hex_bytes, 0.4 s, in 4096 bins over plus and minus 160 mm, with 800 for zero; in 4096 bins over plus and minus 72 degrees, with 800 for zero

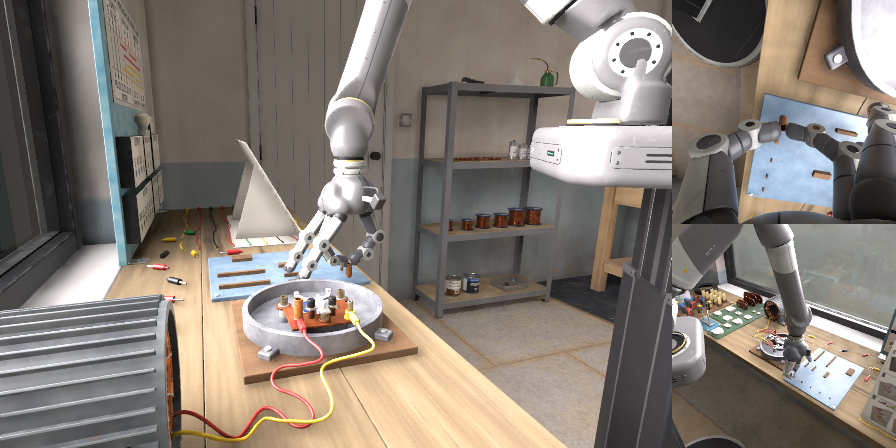R 26 256 780, 0 100 0, -87 0 -48, 4, tips 0 -16 158, 30 112 167, 0 12 160, -30 112 167. Base. Camera 286, 0 22 98, 100 0 0

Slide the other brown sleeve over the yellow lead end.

9388BB5C8800800800FFF8008008008007A882F8008008008007A6830800800800
